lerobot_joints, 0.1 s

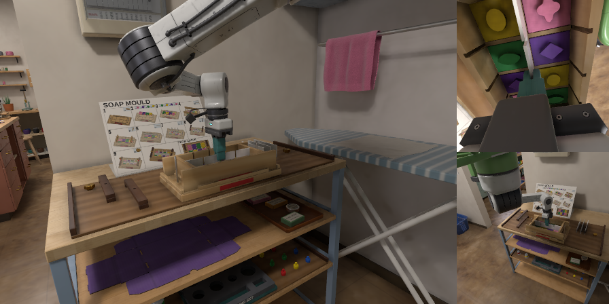R joints -57 65 101 96 -64 -83 46, 757 12 925, 0 0 -100, -100 -1 0, 3. Torso joints 569. Base. Camera 25 407 1162, 83 -49 -26, -51 -86 -5
{"j1.pos": -56.9, "j2.pos": 65.0, "j3.pos": 101.0, "j4.pos": 96.4, "j5.pos": -63.8, "j6.pos": -82.7, "j7.pos": 46.1, "grip.pos": 4, "t1.pos": 569.2, "forward.pos": 0.0, "left.pos": 0.0, "turn_left.pos": 0.0}

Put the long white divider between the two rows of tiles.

{"j1.pos": -56.9, "j2.pos": 65.0, "j3.pos": 101.0, "j4.pos": 96.3, "j5.pos": -63.8, "j6.pos": -82.7, "j7.pos": 46.1, "grip.pos": 16, "t1.pos": 569.2, "forward.pos": 0.0, "left.pos": 0.0, "turn_left.pos": 0.0}
